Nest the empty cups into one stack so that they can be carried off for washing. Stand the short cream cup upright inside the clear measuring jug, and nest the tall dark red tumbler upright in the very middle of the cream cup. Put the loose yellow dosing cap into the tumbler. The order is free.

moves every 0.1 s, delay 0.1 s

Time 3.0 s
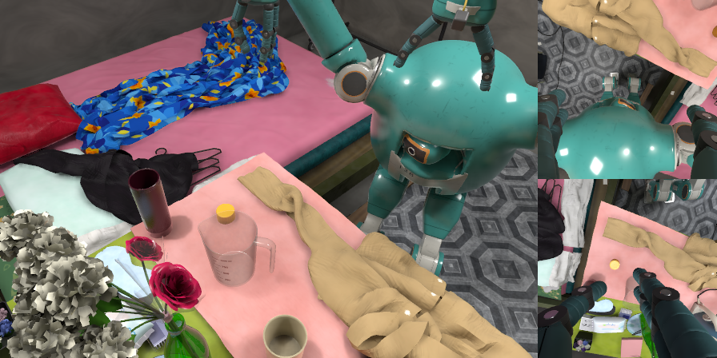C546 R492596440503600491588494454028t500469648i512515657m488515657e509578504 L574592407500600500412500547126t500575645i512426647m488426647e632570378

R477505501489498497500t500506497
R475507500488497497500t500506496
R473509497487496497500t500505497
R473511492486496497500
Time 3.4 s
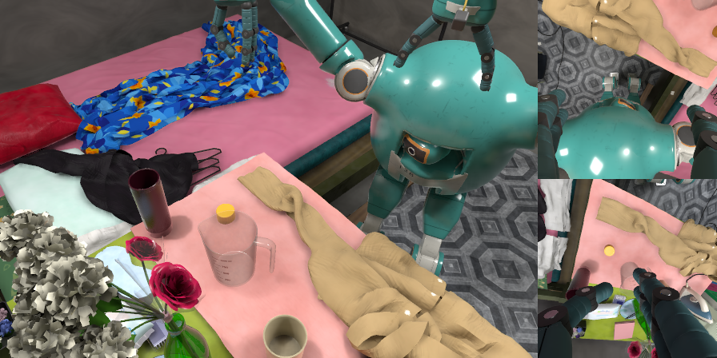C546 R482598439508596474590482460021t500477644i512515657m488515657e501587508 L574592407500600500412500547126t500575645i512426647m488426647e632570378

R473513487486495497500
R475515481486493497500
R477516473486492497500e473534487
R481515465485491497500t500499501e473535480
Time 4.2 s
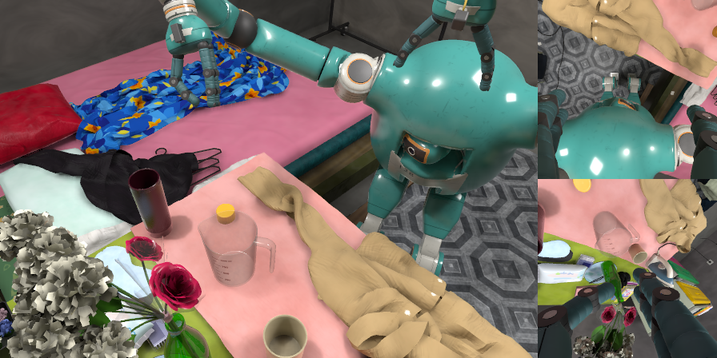C546 R466610413526578442593465494020t500478644i512514657m488514657e479614496 L574592407500600500412500547126t500575645i512426647m488426647e632570378

R518513435494487501500e491513449
R527516434499487501500e497506447
R534521440504488501500t500501500e502501450
R536524449507490501500e505497454
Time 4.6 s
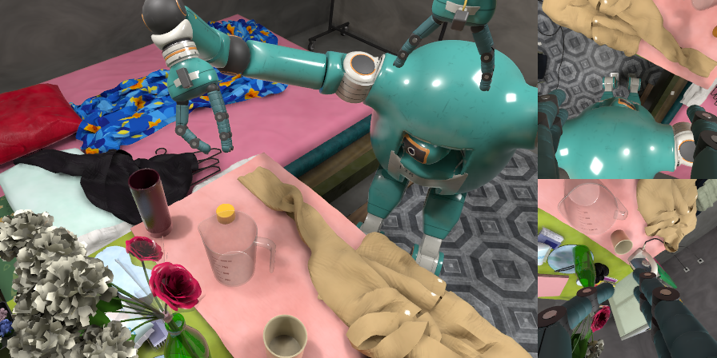C546 R475616385537575445593465514021t500477644i512514657m488514657e475620474 L574592407500600500412500547126t500575645i512426647m488426647e632570378

R534527459509492502500e507495459
R532526466511493503500e510492464
R531526472512494504500e512489467
R529523476511495505500e513487470
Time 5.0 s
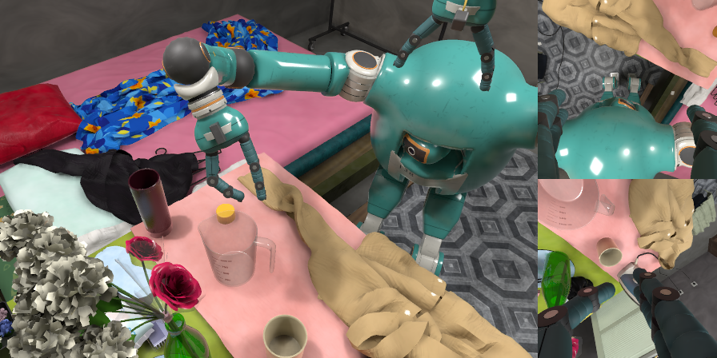C546 R488626370540582459592465520020t500478644i512514657m488514657e478618455 L574592407500600500412500547126t500575645i512426647m488426647e632570378

R526521480510496507500e514486473
R524518482510496508500e516485475
R521515485509497508500e516486476
R518513488508498508500e515487480
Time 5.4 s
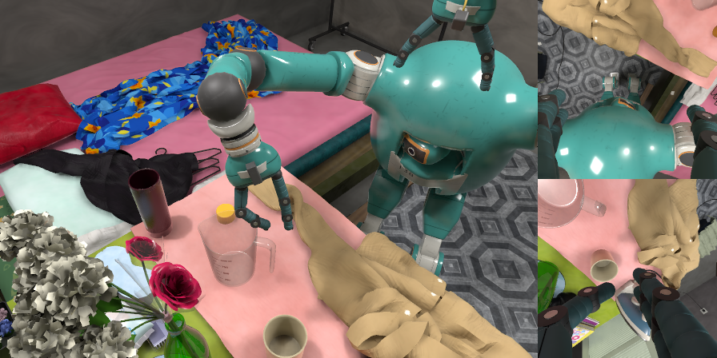C546 R501636360533592478593472522020t500478644i512514657m488514657e484612443 L574592407500600500412500547126t500575645i512426647m488426647e632570378

R514512491507498509500e515486483
R511509492506498509500e515486485
R509506494506499508500e515488486
R507504495505500507500e513490489
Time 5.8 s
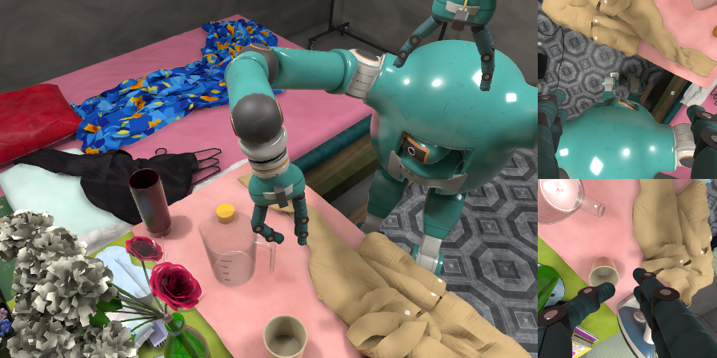C546 R506641356521597488596481522020t500478644i512514657m488514657e491606435 L574592407500600500412500547126t500575645i512426647m488426647e632570378

R505504496504500507500e512489492
R504502497503500506500e510491493
R503501498502500504500e507494495
R501501499501500503500
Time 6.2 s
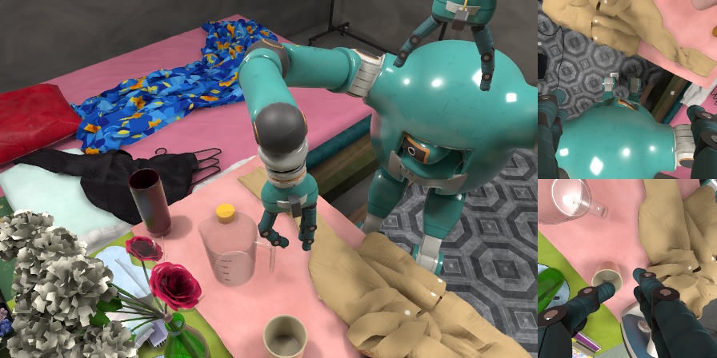C546 R508642354512599494597489521020t500478644i512514657m488514657e496602431 L574592407500600500412500547126t500575645i512426647m488426647e632570378

hold
hold
hold
R502506493t500501498
R504514485
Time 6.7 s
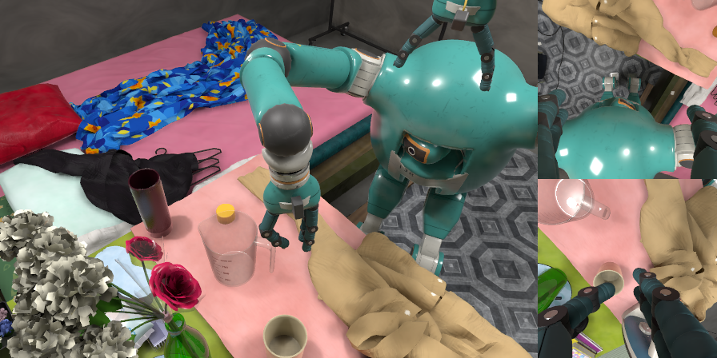C546 R508643354510599495597491521020t500478644i512514657m488514657e497601430 L574592407500600500412500547126t500575645i512426647m488426647e632570378

R506524475t500501499
R508532468
R509538465
R509541466
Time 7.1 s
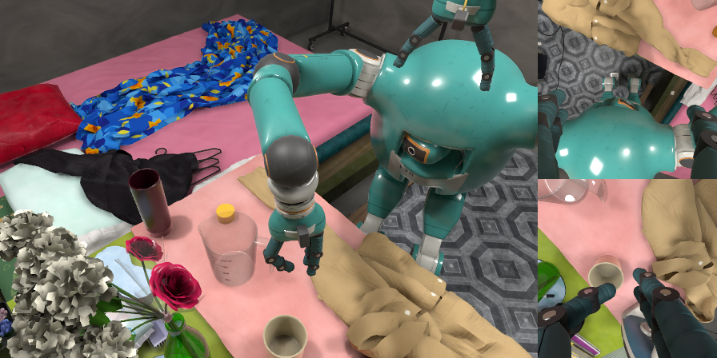C546 R510650347511599495597491521019t500479642i512514657m488514657e502606421 L574592407500600500412500547126t500575645i512426647m488426647e632570378

R507543473
R505543482t500499500
R502534491
R500523497
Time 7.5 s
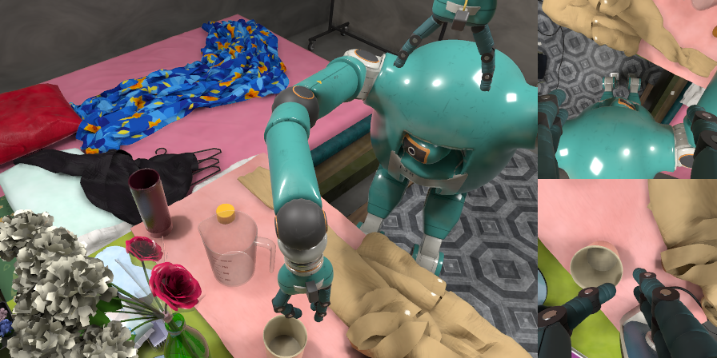C546 R514670333511599495597491521019t500479643i512514657m488514657e510617410 L574592407500600500412500547126t500575645i512426647m488426647e632570378

R500511499
hold
hold
hold
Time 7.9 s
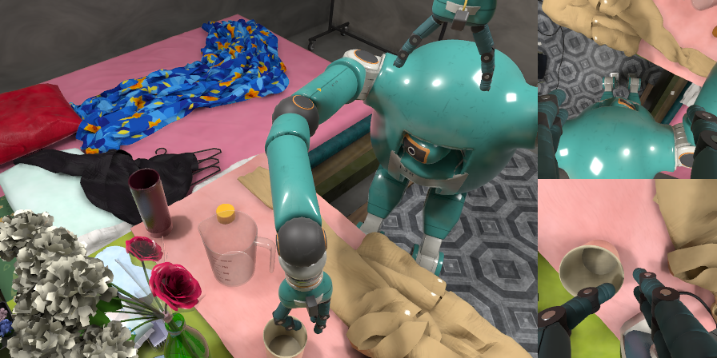C546 R514676332510599495597491521019t500478643i512514657m488514657e510620410 L574592407500600500412500547126t500575645i512426647m488426647e632570378

hold
R497509501500499500500
R495518501
R495525501
R497526500
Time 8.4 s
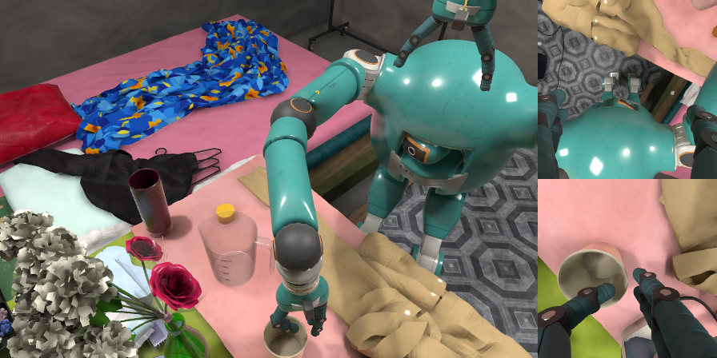C546 R513680332510599495597491522019t500478643i512514657m488514657e509622410 L574592407500600500412500547126t500575645i512426647m488426647e632570378

R497521499
R497514499
R497507499
hold
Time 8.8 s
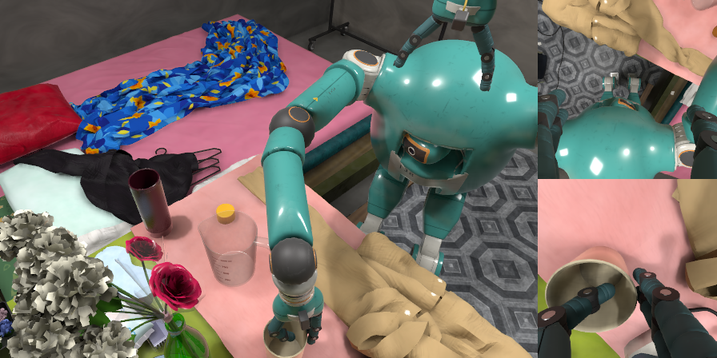C546 R511689332510599495597491522019t500478643i512514657m488514657e509627410 L574592407500600500412500547126t500575645i512426647m488426647e632570378

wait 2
Rt500510501
Rt500516495
Rt500518492
Rt500518491
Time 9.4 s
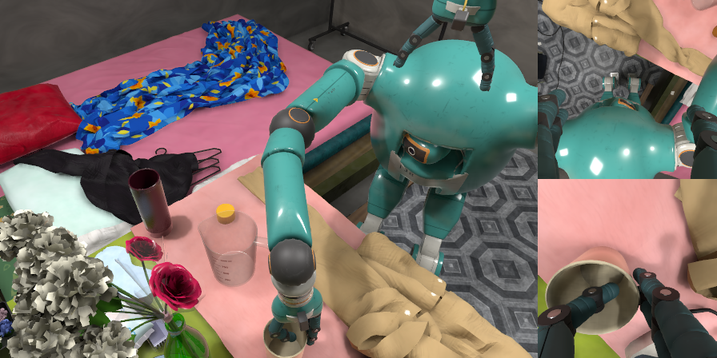C546 R511689332510599495597491522012t500486643i512514657m488514657e509627409 L574592407500600500412500547126t500575645i512426647m488426647e632570378

Rt500516491
Rt500515490
Rt500515488
Rt500514486i500497499
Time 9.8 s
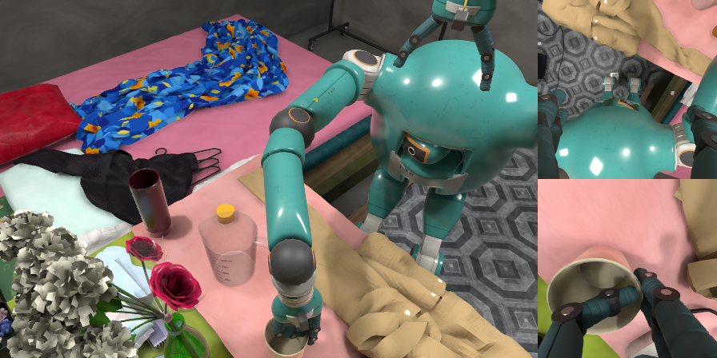C546 R511689332510599495597491522000t500504633i512516657m488515657e509627409 L574592407500600500412500547126t500575645i512426647m488426647e632570378

Rt500512488i500495499m500496499
Rt500510490i500493499m500493499
Rt500508492i500491499m500489498
Rt500507494
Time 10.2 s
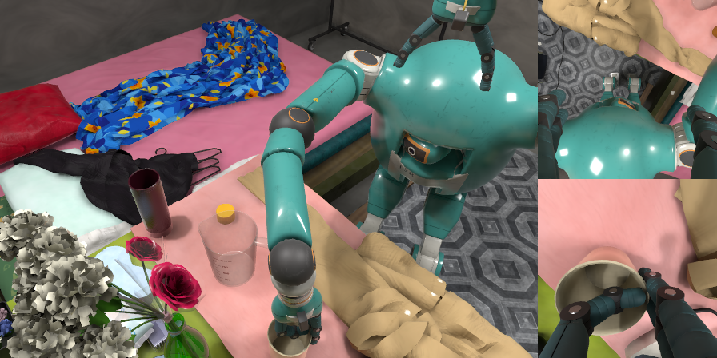C546 R511689332510599495597491522000t500508629i512520657m488521657e509627409 L574592407500600500412500547126t500575645i512426647m488426647e632570378

R500498501
R499491503
R496481506
R493468510
